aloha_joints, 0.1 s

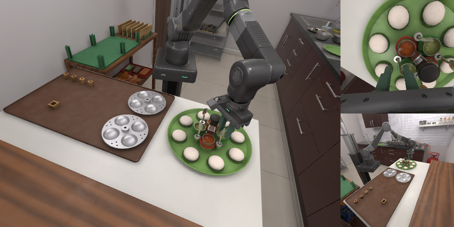R joints -21 55 58 3 67 -98, 673 173 115, -2 4 -100, -89 -47 0, 26. Torso joints 423. Base. Camera 1092 -43 552, -74 4 -67, -4 99 10
[-0.364, 0.963, 1.016, 0.045, 1.168, -1.709, 0.24, 0.423, 0.000, 0.000, 0.000]

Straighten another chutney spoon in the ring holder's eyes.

[-0.358, 1.003, 1.031, 0.065, 1.110, -1.726, 0.24, 0.423, 0.000, 0.000, 0.000]
